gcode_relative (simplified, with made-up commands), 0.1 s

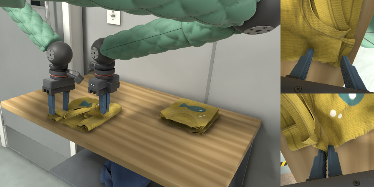R 623 -93 879, -1 0 -100, 100 1 -1, 5. L 565 83 847, -10 0 -99, -99 0 10, 52. Base. Camera -14 -658 1283, 78 51 -37, 56 -82 5

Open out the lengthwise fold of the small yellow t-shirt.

T1 G91 G1 X0.0 Y0.0 Z0.0 A0.0 B0.0 C0.0 S5.9
T2 G91 G1 X0.0 Y-0.6 Z0.3 A-0.5 B0.3 C0.0 S52.0
